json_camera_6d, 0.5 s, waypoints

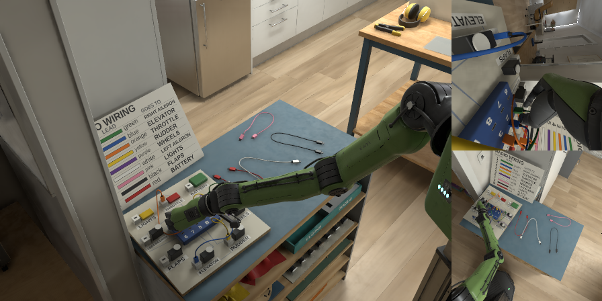R -153 211 1279, -45 13 88, -79 40 -46, 8, tips 16 30 124, 16 62 126, 6 44 73, -10 40 66. Base. Camera 1941, -4 -75 -66
{"arm": {"position": [-0.153, 0.211, 1.279], "rotation": [0.411, 0.909, 0.073, -0.792, 0.396, -0.464], "gripper": 0.008, "thumb": [0.016, 0.030, 0.124], "index": [0.016, 0.062, 0.126], "middle": [0.006, 0.044, 0.073], "ring": [-0.010, 0.040, 0.066]}, "base": [0.000, 0.000, 0.000]}

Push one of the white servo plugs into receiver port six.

{"arm": {"position": [-0.139, 0.194, 1.245], "rotation": [0.405, 0.911, 0.074, -0.797, 0.391, -0.459], "gripper": 0.006, "thumb": [0.015, 0.031, 0.125], "index": [0.016, 0.061, 0.126], "middle": [0.006, 0.044, 0.074], "ring": [-0.010, 0.041, 0.064]}, "base": [0.000, 0.000, 0.000]}
